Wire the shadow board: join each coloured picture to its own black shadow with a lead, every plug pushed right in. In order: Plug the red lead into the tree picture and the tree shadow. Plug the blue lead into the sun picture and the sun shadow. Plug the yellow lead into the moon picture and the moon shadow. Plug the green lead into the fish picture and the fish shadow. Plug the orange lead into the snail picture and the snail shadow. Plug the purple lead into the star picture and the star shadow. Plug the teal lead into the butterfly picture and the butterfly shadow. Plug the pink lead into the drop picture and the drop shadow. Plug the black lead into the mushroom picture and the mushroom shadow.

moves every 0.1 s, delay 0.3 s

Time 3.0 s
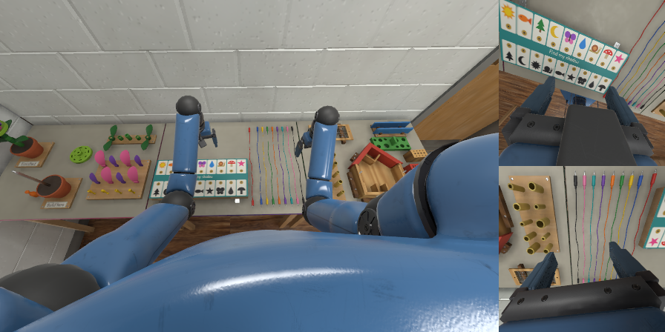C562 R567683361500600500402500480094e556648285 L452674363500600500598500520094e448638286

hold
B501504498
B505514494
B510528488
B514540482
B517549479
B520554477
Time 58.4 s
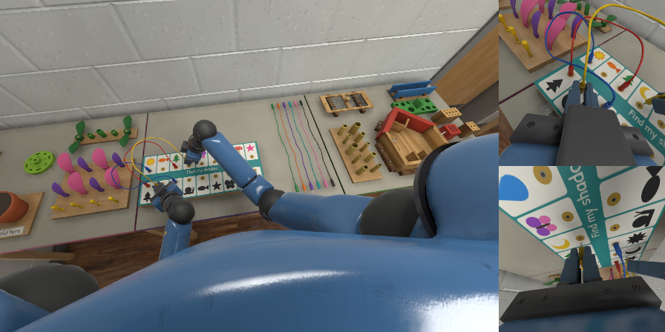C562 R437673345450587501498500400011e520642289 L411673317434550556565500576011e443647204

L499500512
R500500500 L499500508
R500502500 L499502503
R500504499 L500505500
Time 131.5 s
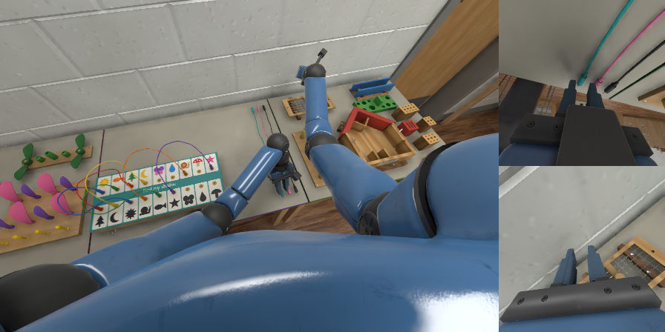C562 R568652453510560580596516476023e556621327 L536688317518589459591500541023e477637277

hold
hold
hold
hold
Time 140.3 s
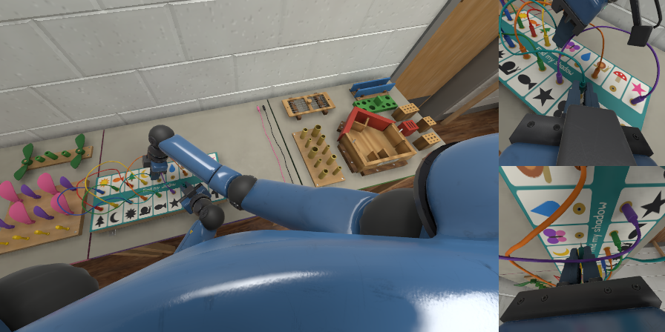C562 R406673327455587480541500409011e498626294 L438673317440550562572500570011e432649212

hold
hold
R501503500 L500504500
R502506500 L500506500
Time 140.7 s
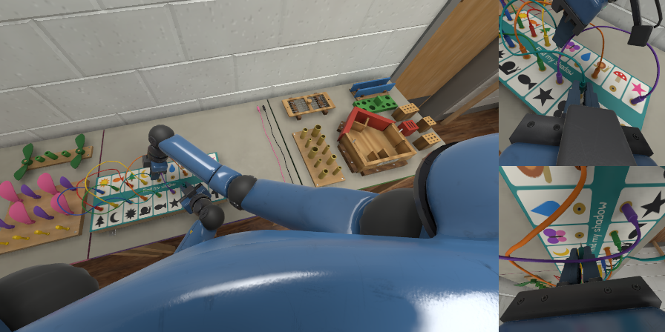C562 R406673327455587480541500409011e498626294 L438673317440550562572500570011e431649212

R504504501 L499504499
R505501503
R504500502
R503500501
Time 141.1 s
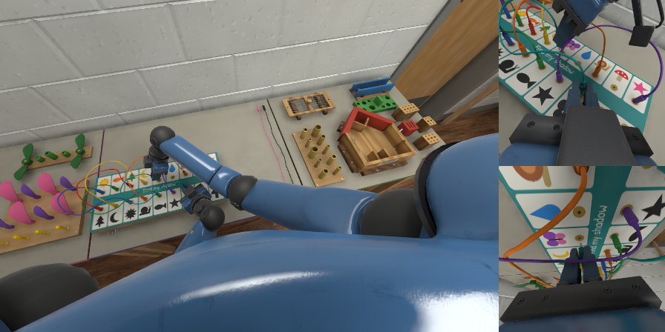C562 R406675327455587479541500409011e499627294 L438674317440550562572500570011e431649212

R502502500 L500502500
R501505500 L500505500
R500507500 L500507500
R500508499 L500507500
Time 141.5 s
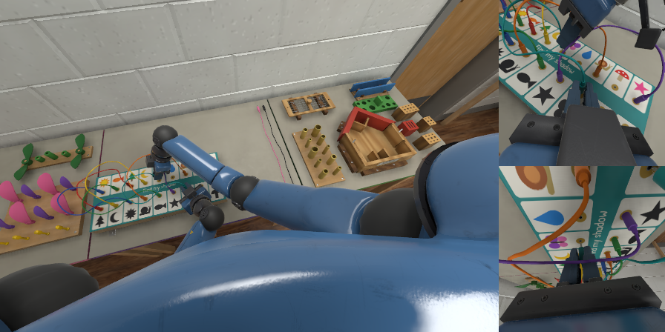C562 R408675328455587480541500409011e500627294 L438675317440550562572500570011e431648212

R500506499 L500505500499500500500
hold
hold
hold
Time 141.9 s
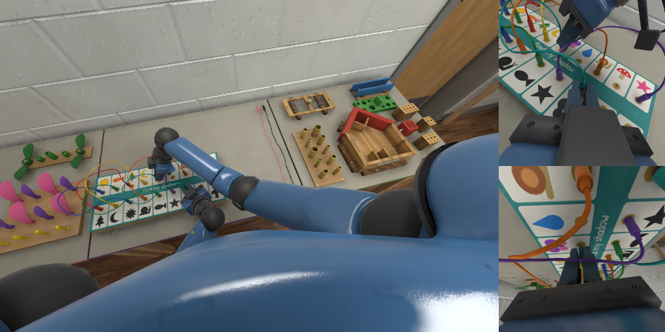C562 R408677328454587480541500409011e500628294 L438677317440549563572500570011e431648212

R501505499 L499505499
R500508499500500499500 L499508499
R500511498500500498500 L499509499498499499500
R501513498 L498512499
R501515498499500497500 L497513500496500498500
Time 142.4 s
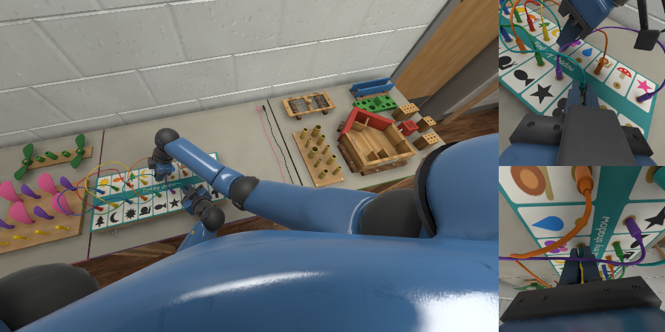C562 R408678328454587480541500409011e500628294 L438678317440550562572500570011e431648212

R501514497 L497512500
hold
hold
hold
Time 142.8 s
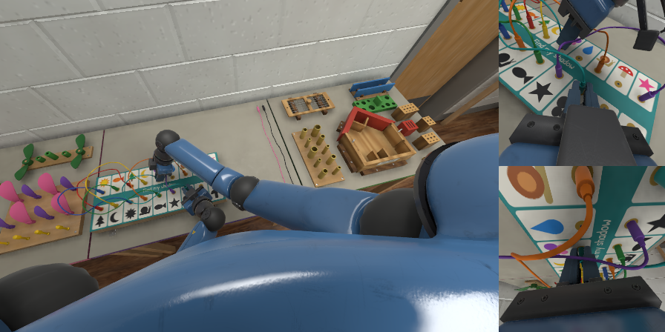C562 R407680328454587480541501409011e499627295 L437679317439549562571500570011e431649213

R501508498499499498500 L498506499498500499500
R501502499499500499500 L499502499499500500500
R501499500 L500500499
R501497500500500500500 L500498499500500500500
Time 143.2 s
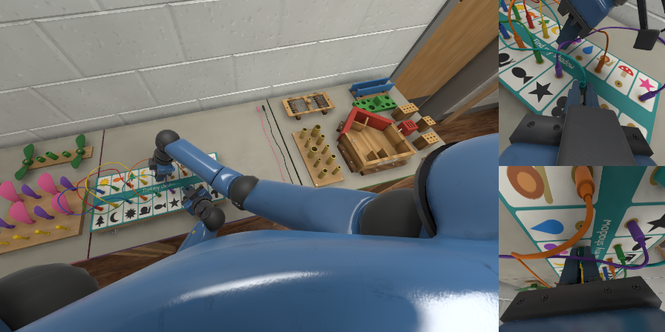C562 R407680328454587480541501409011e499627295 L437679318439549562572500570011e431649213

hold
R500496500
hold
hold
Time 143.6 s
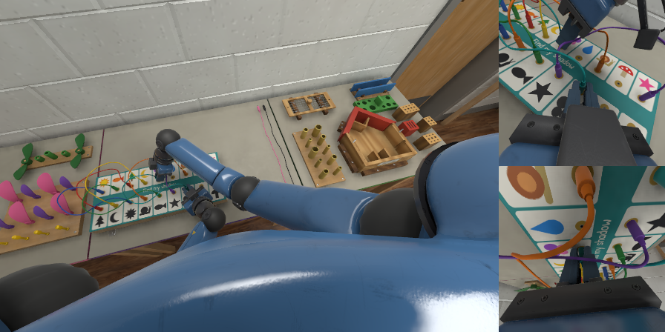C562 R408679327454586480541500409011e501628293 L438679317440550563572500569011e431648212

R501499499 L501499499500500500500
hold
hold
hold
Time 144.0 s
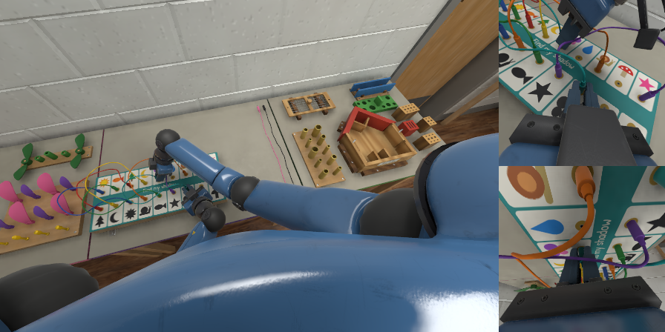C562 R408679327454587480541500409011e500628293 L438679317440550562572500570011e431648212

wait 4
R500499500500500500512 L500499500500500500512
hold
hold
hold
L501500499
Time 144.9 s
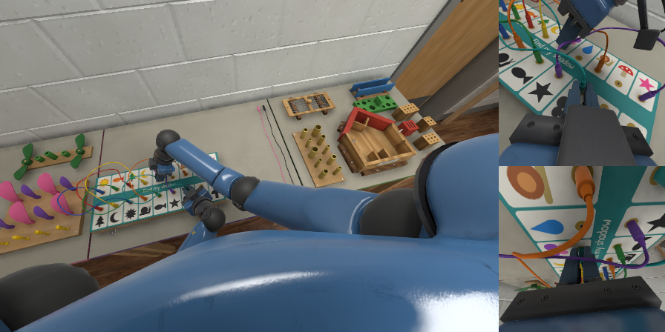C562 R408680328454586480541500409011e500628294 L438679317440550562572500570011e431648212

R501501499
R502498500 L501499499
R504490501 L503494496
R506480503 L507489492
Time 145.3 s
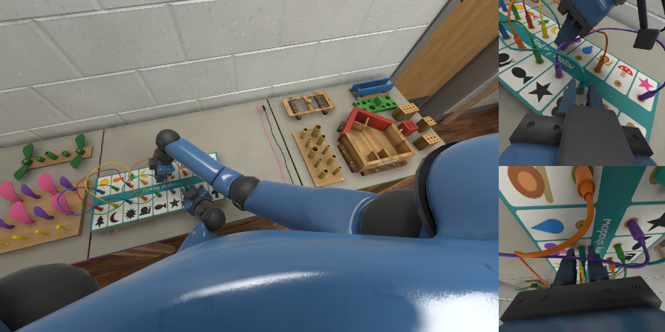C562 R408679328454586480541500409023e500628294 L438679317440550562572500570023e431648212

R509472505 L510485489
R513469508500499500500 L512483490500501500500
R519471518502497498500 L514486494498504499500
R525474529504496496500 L517489499495508498500
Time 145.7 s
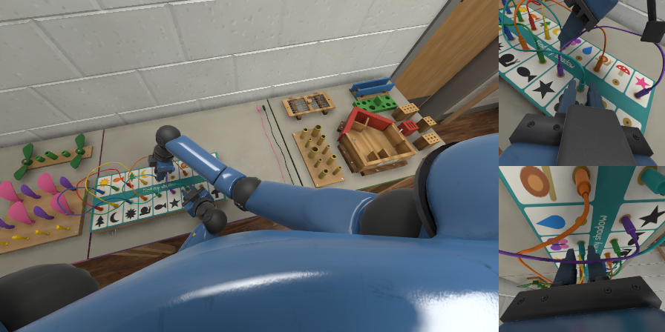C562 R410673329454586480541500409023e501629294 L440676314440550563572500569023e430648212

R531475537506495495500 L520490501494511497500
R536477541507494495500 L523491501493513496500
R541477545507494494500 L526493501492513495500
R545479547508495493500 L529495502492513495500
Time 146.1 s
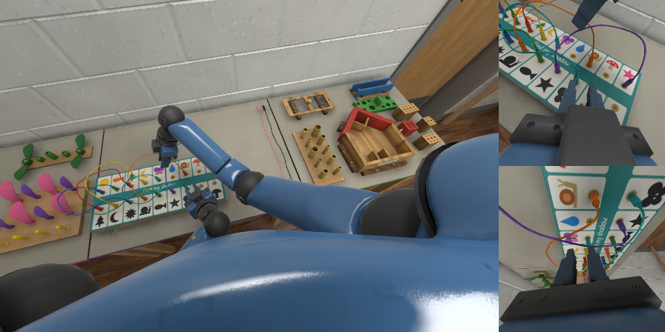C562 R419661338458589482545503411023e503628298 L447670312447554565578501563023e427648214

R547486548508495493500 L531498502491513495500
R549493548508495492500 L532500502490512495500
R550497548508495492500 L534502503490511495500
R551500548508495491500 L535504503489511495500
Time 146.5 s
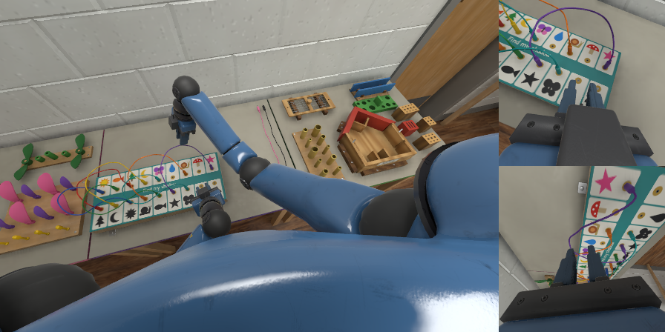C562 R435652356466593488552508415023e506624307 L457667313462564567588502548023e428649216

R551502547508494491500 L536507503488510495500
R551502547508494491500 L538510503487508495500
R552503547507494490500 L539512504486507495500
R552503546507494489500 L540513504485506496500
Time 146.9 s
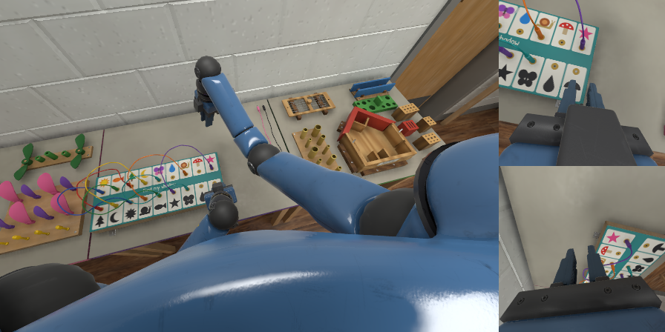C562 R461650380480598499561511421023e512620316 L474668314481578560596501529023e434651223

R551504546507494489500 L541513504485505496500
R552503546507493490500 L543513505484504495500
R552502545507493490500 L544513505483503495500
R553502544507492489500 L544513505482501495500
